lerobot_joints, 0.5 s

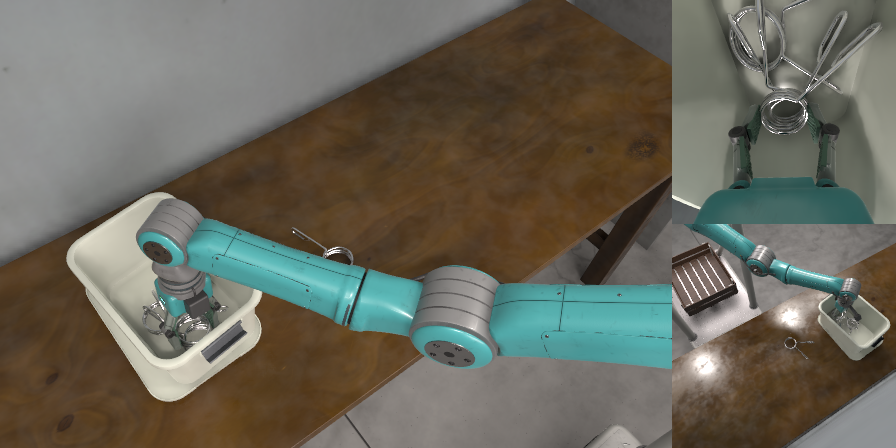R joints -35 55 41 8 -96 32, 924 483 61, -8 12 -99, 6 -99 -12, 58. Camera 431 550 961, 47 -34 -81, -59 -81 0
{"j1.pos": -35.4, "j2.pos": 55.2, "j3.pos": 41.3, "j4.pos": 8.3, "j5.pos": -96.3, "j6.pos": 32.4, "grip.pos": 60}

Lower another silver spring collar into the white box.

{"j1.pos": -35.4, "j2.pos": 55.4, "j3.pos": 41.0, "j4.pos": 8.3, "j5.pos": -96.2, "j6.pos": 32.4, "grip.pos": 75}
